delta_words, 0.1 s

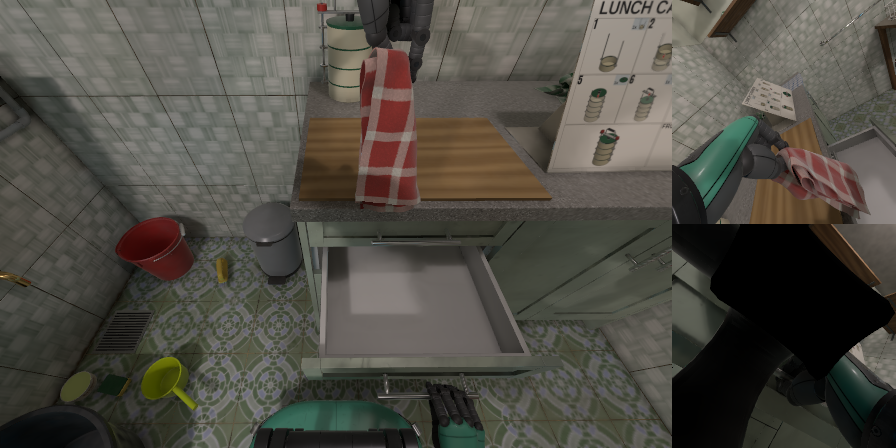R 195 603 59, 0 53 85, 1 -85 53, 0, tips 15 46 122, 19 53 125, 5 45 123, -12 50 121, -26 61 109. L 78 106 328, 28 96 5, -94 29 -16, 0, tips 17 -41 125, 20 -55 127, 6 -45 63, -10 -43 56, -22 -42 51. Base. Head 0 40. Camera 1246, 0 77 64, 100 0 0

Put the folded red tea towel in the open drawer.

R left 1 up 2 near 1 tipaway 0t504526486i501481491m500495497r500499499l500498499 L right 18 down 2 near 35 tipnear 1 cw 2 tipleft 2 open 1t499481492i499519492m500501501r500500500l500500500 B500500500 E500500
